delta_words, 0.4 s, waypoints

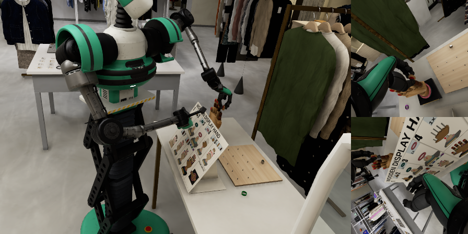R 113 661 1256, -13 -4 99, 44 90 10, 28, tips 15 25 124, 21 69 125, 4 68 125, -12 69 122, -28 71 109. L 333 679 1403, 5 100 5, -94 7 -34, 8, tips 15 -36 124, 24 -59 126, 6 -57 125, -10 -43 56, -22 -42 51. Base. Camera 937, 5 48 88, 100 -10 0

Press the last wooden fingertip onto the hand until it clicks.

R right 0 open 1t500500500m500500500r500500500l500500500 L left 7 down 2 away 10 cw 5 close 8t502485495i498510496m500505498r500500500l500500500 B500500500
